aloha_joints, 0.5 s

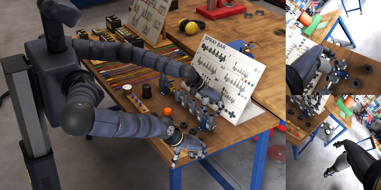R joints 43 124 -68 130 83 -24 20, 335 -470 1021, 0 0 -100, 100 1 0, 96, tips 15 -12 123, 24 105 124, 6 106 125, -10 40 66, -22 39 59. L joints 77 -15 -86 48 52 -56 41, 620 -216 962, 2 -1 -100, -87 50 -2, 22, tips 15 -29 124, 24 -64 126, 6 -67 126, -10 -40 65, -22 -40 58. Torso joints 743. Base. Camera -232 -1348 1985, 35 76 -55, 89 -45 -5
[1.349, -0.268, -1.502, 0.833, 0.908, -0.981, 0.717, 0.23, 0.015, -0.029, 0.124, 0.024, -0.064, 0.126, 0.006, -0.067, 0.126, -0.010, -0.040, 0.065, -0.022, -0.040, 0.058, 0.748, 2.157, -1.193, 2.270, 1.454, -0.412, 0.350, 1.00, 0.015, -0.012, 0.123, 0.024, 0.105, 0.124, 0.006, 0.106, 0.125, -0.010, 0.040, 0.066, -0.022, 0.039, 0.059, 0.743, 0.000, 0.000, 0.000]

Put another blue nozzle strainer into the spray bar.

[1.362, -0.256, -1.501, 0.869, 0.891, -1.017, 0.772, 0.26, 0.015, -0.027, 0.124, 0.024, -0.066, 0.126, 0.006, -0.067, 0.126, -0.010, -0.040, 0.066, -0.022, -0.039, 0.059, 0.748, 2.158, -1.194, 2.271, 1.453, -0.412, 0.350, 1.00, 0.015, -0.012, 0.123, 0.023, 0.106, 0.124, 0.006, 0.106, 0.125, -0.010, 0.040, 0.066, -0.022, 0.039, 0.059, 0.743, 0.000, 0.000, 0.000]
